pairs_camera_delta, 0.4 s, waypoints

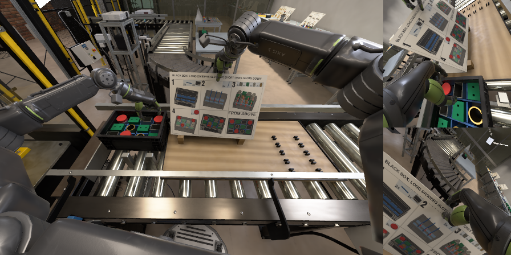R 115 -217 555, -1 61 79, -6 -79 61, 0, tips 16 41 123, 24 57 125, 8 52 126, -10 43 56, -22 42 51. L -189 -57 590, 1 67 74, -89 35 -30, 40, tips 15 -9 125, 15 -84 126, 7 -43 74, -10 -40 66, -21 -39 60. Base. Head 10 47. Camera 558, 0 -68 -73

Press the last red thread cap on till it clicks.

R: position x=-1 y=+2 z=+3 rotation rx=+0.5 ry=-0.1 rz=-0.1 grip=+5 thumb thumb_x=+0 thumb_y=-4 thumb_z=+0 index index_x=+0 index_y=+5 index_z=+0 middle middle_x=+1 middle_y=+4 middle_z=+0 ring ring_x=+0 ring_y=-1 ring_z=+0 little little_x=+0 little_y=+0 little_z=+0 | L: position x=+0 y=+0 z=+0 rotation rx=+0.0 ry=-0.1 rz=+0.1 thumb thumb_x=+0 thumb_y=+0 thumb_z=+0 index index_x=+0 index_y=+0 index_z=+0 middle middle_x=+0 middle_y=+0 middle_z=+0 ring ring_x=+0 ring_y=+0 ring_z=+0 little little_x=+0 little_y=+0 little_z=+0 | base forward=+0 left=+0 turn_left=+0.0
